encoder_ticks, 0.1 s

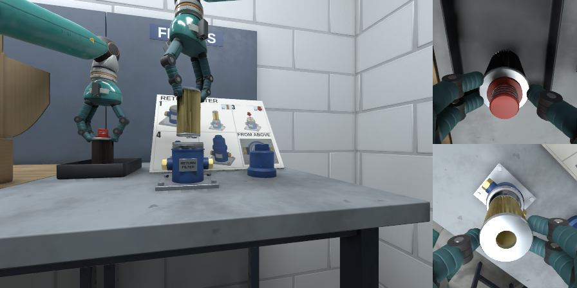R joints 145 39 -82 70 -64 102 -74, 527 3 193, 0 1 -100, 74 -67 0, 41, tips 0 -29 145, 12 30 146, -12 28 146. L joints 130 53 -84 50 -77 101 -64, 659 240 105, -2 1 -100, 1 -100 -1, 41, tips 0 30 145, 12 -28 146, -12 -28 146. Torso joints 351. Base. Head -7 0. Camera 180 -11 85, 99 -13 0, -13 -99 0
3701,2496,1120,2841,1319,3203,1210,41,0,-29,145,12,30,146,-12,28,146,3522,2655,1096,2618,1169,3192,1320,41,0,30,145,12,-28,146,-12,-28,146,351,0,0,2048,1966,2049

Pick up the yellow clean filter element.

3696,2494,1119,2839,1316,3199,1207,27,0,-13,140,12,16,143,-12,16,144,3521,2654,1096,2617,1170,3191,1320,26,0,21,143,12,-22,145,-12,-22,145,351,0,0,2048,1966,2048
